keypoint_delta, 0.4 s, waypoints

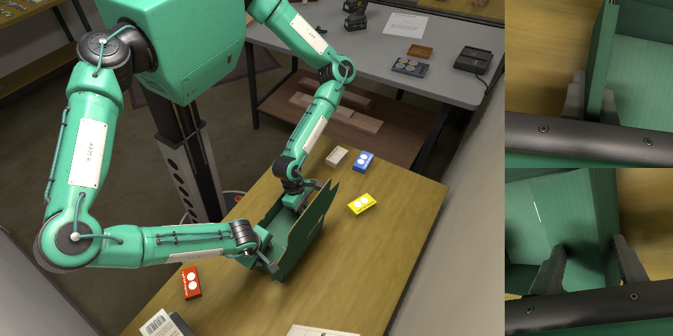R -35 907 438, 24 94 23, -57 33 -75, 52. L 114 960 601, 32 92 -25, -61 -1 -79, 9. Base. Camera 1843, -6 76 65, 100 8 0

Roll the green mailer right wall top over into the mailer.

R506526530499523412511485428 L501513501507498503496498489
